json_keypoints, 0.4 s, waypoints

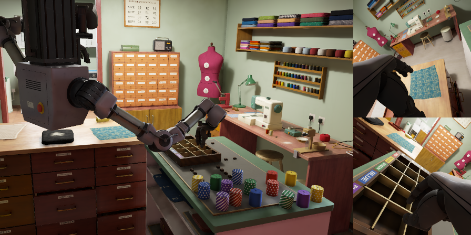R 599 -367 1003, 1 9 -100, 49 87 8, 20, tips 15 29 125, 22 64 125, 5 64 125, -11 40 66, -27 38 60. L 416 414 1378, 0 0 -100, -100 0 0, 96, tips 15 12 123, 26 -105 124, 5 -106 125, -16 -106 122, -40 -102 103. Base. Camera -741 -1307 1545, 75 62 -24, 64 -77 3
{"right": {"points": [598.4, -377.7, 1122.7, 589.2, -383.8, 1001.6, 608.7, -349.4, 1004.9], "thumb": [14.9, 29.4, 124.7], "index": [22.0, 64.3, 125.3], "middle": [5.0, 64.0, 125.4], "ring": [-11.3, 40.4, 66.1], "little": [-27.0, 37.6, 59.6]}, "left": {"points": [415.8, 414.1, 1498.0, 357.9, 414.1, 1378.0, 473.9, 414.1, 1378.0], "thumb": [15.0, 12.0, 123.1], "index": [25.9, -105.4, 124.4], "middle": [5.0, -106.2, 125.3], "ring": [-16.1, -106.3, 121.7], "little": [-39.7, -102.0, 103.2]}, "base": [0.0, 0.0, 0.000]}

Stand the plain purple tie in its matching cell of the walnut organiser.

{"right": {"points": [601.2, -440.2, 1126.3, 576.5, -464.9, 1006.1, 624.7, -412.8, 1006.5], "thumb": [14.9, 12.6, 124.7], "index": [23.6, 81.4, 125.4], "middle": [5.0, 81.3, 125.5], "ring": [-11.5, 40.5, 65.7], "little": [-27.0, 37.5, 59.7]}, "left": {"points": [415.8, 414.1, 1497.9, 357.8, 414.0, 1377.9, 473.8, 414.1, 1378.0]}, "base": [0.1, 0.1, 0.000]}
